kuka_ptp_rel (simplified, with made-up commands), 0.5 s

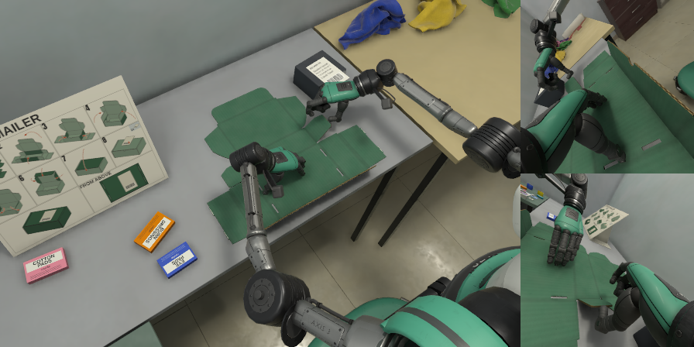R joints 63 12 -28 30 89 -65 -74, 664 -101 858, 7 39 -92, 45 81 38, 30, tips 17 16 107, 16 78 108, 6 44 74, -10 40 66, -21 39 60. L joints 57 23 -50 60 85 -73 -71, 562 84 815, 2 -3 -100, -1 100 -3, 96, tips 15 11 123, 21 -106 124, 4 -106 126, -13 -107 122, -28 -104 102. Torso joints 268. Base. Camera 124 456 1777, 44 -29 -85, -52 -85 2

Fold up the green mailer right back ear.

R: PTP_REL {A1 -2.83, A2 -0.65, A3 -7.95, A4 14.86, A5 -11.40, A6 6.56, A7 12.35}
R: GRIP(31.0)
R: SET_thumb({thumb_x -0.9, thumb_y -1.0, thumb_z 0.1})
L: PTP_REL {A1 0.25, A2 -0.39, A3 -0.05, A4 -0.76, A5 0.00, A6 -0.05, A7 -0.26}
L: GRIP(86.3)
L: SET_thumb({thumb_x 0.2, thumb_y 2.2, thumb_z 0.1})
L: SET_middle({middle_x -0.1, middle_y -1.3, middle_z -0.3})
SET_base({forward -0.1, left 0.0, turn_left 0.02})
